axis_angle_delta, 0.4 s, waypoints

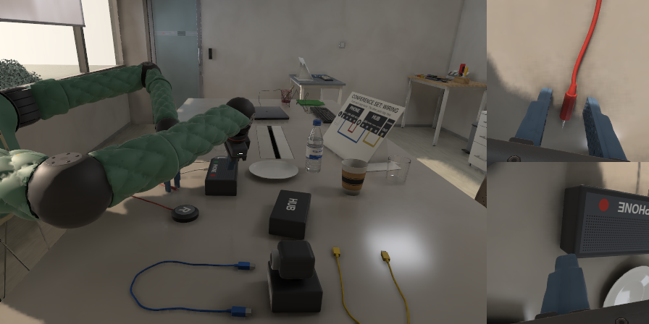R 824 101 132, -14 40 -91, -30 85 42, 0. L 613 197 12, 0 0 -100, 55 84 0, 34. Base. Camera 858 -871 516, 1 93 -36, 100 0 1

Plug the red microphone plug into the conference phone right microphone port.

right position: 0.0 0.1 0.0; rotation: -0.17 0.36 0.92 0.6
left rotation: -0.25 -0.30 0.92 0.1; gripper: 0.0
base: 0.0 0.0 0.0
